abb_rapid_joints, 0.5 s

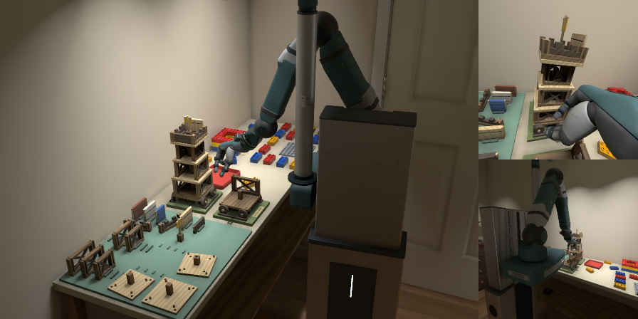R joints -86 22 136 -25 42, 64 489 152, -38 30 -87, 60 80 1, 9, tips 15 30 124, 15 65 126, 7 43 74. Torso joints 676. Base. Camera -1333 -94 931, 84 31 -44, 33 -94 -3
MoveAbsJ [-85.6,22.1,136.0,-24.5,42.2], vmax, fine, tool0;
g_MoveTo 9.1;
Set_thumb [15.1,29.7,124.5];
Set_index [14.9,64.6,125.7];
Set_middle [6.6,43.0,73.9];
Set_torso [676.5];
Set_base [0.0,0.0,0.0];

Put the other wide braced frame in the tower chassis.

MoveAbsJ [-85.9,22.0,136.0,-24.5,42.4], vmax, fine, tool0;
g_MoveTo 9.3;
Set_thumb [14.9,29.6,124.5];
Set_index [14.7,64.4,125.7];
Set_middle [6.1,43.2,73.8];
Set_base [-0.5,0.0,10.8];
